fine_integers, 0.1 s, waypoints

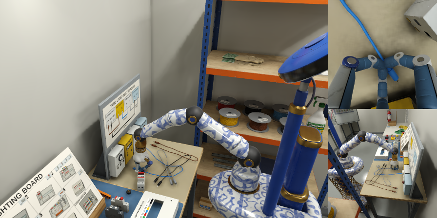R 628 38 -1, 1 0 -100, 87 50 1, 0, tips 0 0 130, 9 6 130, -8 5 130. Base. Camera 119 1094 1013, 30 -84 -46, -94 -34 1
62835,3828,-148,15738,27096,84,0,0,-17,12998,886,609,13002,-842,545,12975,0,0,0

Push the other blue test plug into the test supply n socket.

62832,3829,-152,15738,27098,83,0,0,1005,12130,-526,-279,11869,532,-372,11763,81,-24,8
